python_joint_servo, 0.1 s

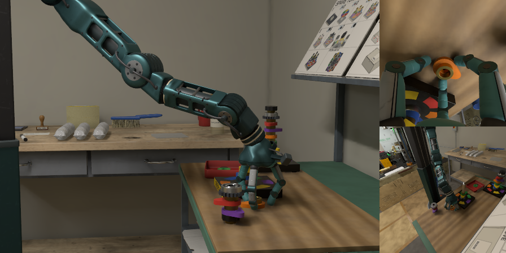R joints 53 43 34 30 -46 132, 461 -427 907, 0 0 -100, -94 34 0, 50, tips 0 -34 152, 28 16 152, -29 17 152. Torso joints 823. Base. Camera -276 -1417 1250, 48 87 -13, 88 -48 0
arm.servo_j([0.925, 0.750, 0.595, 0.527, -0.799, 2.297])
arm.gripper.move(0.050)
arm.move_thumb(0.000, -0.034, 0.152)
arm.move_index(0.028, 0.016, 0.152)
arm.move_middle(-0.029, 0.017, 0.152)
torso.move(0.823)
base.move(0.000, 0.000, 0.000)

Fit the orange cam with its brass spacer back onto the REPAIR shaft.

arm.servo_j([0.925, 0.753, 0.583, 0.532, -0.793, 2.290])
arm.gripper.move(0.044)
arm.move_thumb(0.000, -0.029, 0.152)
arm.move_index(0.025, 0.014, 0.152)
arm.move_middle(-0.026, 0.015, 0.152)
